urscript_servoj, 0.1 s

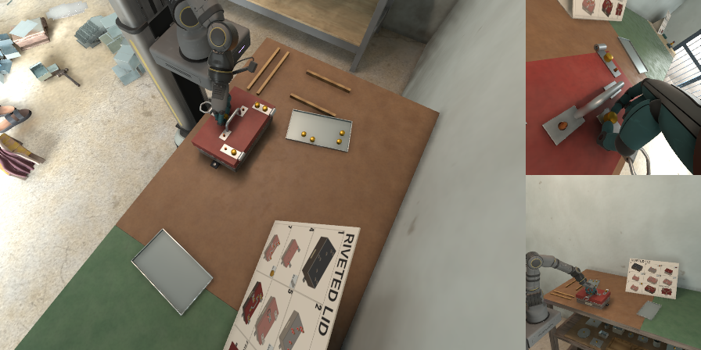R joints 128 8 102 129 -60 41 91, 361 -243 78, 1 -2 -100, 26 -97 2, 8, tips 15 25 90, 15 52 92, 6 38 55. Torso joints 501. Base. Camera 677 -536 702, -19 29 -94, 86 52 -1
servoj([2.2338, 0.1404, 1.7825, 2.2461, -1.0461, 0.7155, 1.5858])
rq_move(231)
set_thumb([0.015, 0.025, 0.090])
set_index([0.015, 0.052, 0.092])
set_middle([0.006, 0.038, 0.055])
set_torso([0.501])
set_base([0.000, 0.000, 0.0000])

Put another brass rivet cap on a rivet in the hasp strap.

servoj([2.2322, 0.1384, 1.7800, 2.2457, -1.0440, 0.7140, 1.5848])
rq_move(218)
set_thumb([0.015, 0.022, 0.091])
set_index([0.015, 0.054, 0.092])
